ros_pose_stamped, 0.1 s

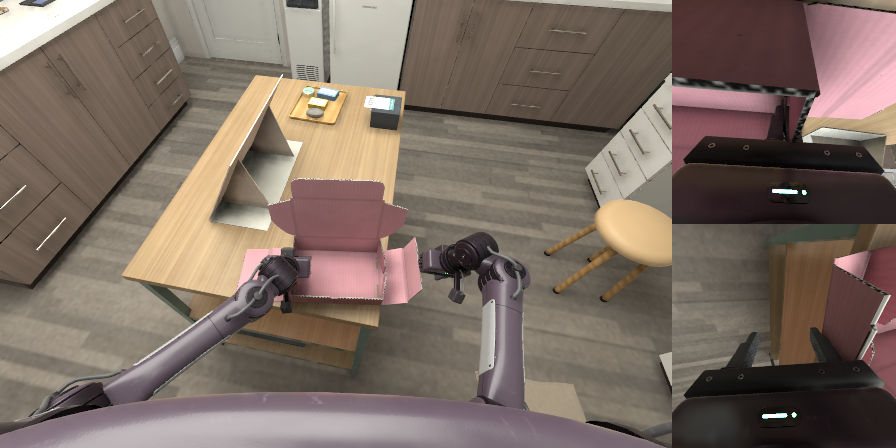R 492 -229 822, 20 26 -94, 1 96 27, 73. L 522 128 826, 61 0 -79, 1 100 0, 2. Base. Camera 126 1 1563, 58 2 -82, 3 -100 0
right_pose: {position: {x: 0.4924, y: -0.2286, z: 0.8215}, orientation: {x: 0.020, y: 0.986, z: 0.135, w: 0.099}}
right_gripper: {position: 0.0734}
left_pose: {position: {x: 0.5219, y: 0.1280, z: 0.8258}, orientation: {x: 0.004, y: 0.947, z: -0.001, w: 0.321}}
left_gripper: {position: 0.0020}
base: {forward: 0.0000, left: 0.0000, turn_left: 0.000}

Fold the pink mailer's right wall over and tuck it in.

right_pose: {position: {x: 0.4962, y: -0.2160, z: 0.8487}, orientation: {x: 0.015, y: 0.987, z: 0.089, w: 0.136}}
right_gripper: {position: 0.0745}
left_pose: {position: {x: 0.5207, y: 0.1275, z: 0.8210}, orientation: {x: 0.006, y: 0.945, z: -0.003, w: 0.326}}
left_gripper: {position: 0.0003}
